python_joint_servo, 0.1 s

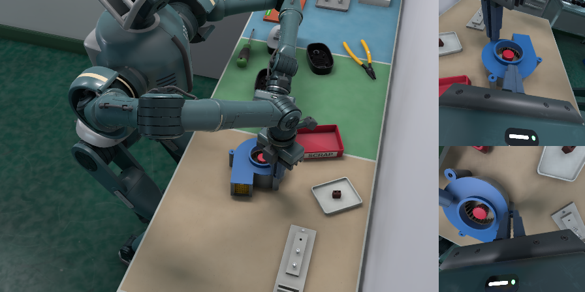R joints 127 21 -132 98 -55 64 166, 461 -108 71, 0 0 -100, 94 -35 0, 7. L joints 81 50 -93 123 -81 24 -23, 388 -12 70, 11 -88 -46, -99 -13 -1, 0. Torso joints 256. Base. Camera 685 -856 1062, -30 58 -76, 90 44 -2
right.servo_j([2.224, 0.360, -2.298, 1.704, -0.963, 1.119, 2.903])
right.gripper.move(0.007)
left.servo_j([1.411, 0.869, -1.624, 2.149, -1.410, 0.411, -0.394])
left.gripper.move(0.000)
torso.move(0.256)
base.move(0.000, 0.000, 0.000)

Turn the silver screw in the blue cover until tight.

right.servo_j([2.221, 0.364, -2.292, 1.704, -0.968, 1.124, 2.875])
right.gripper.move(0.022)
left.servo_j([1.412, 0.866, -1.631, 2.144, -1.414, 0.420, -0.389])
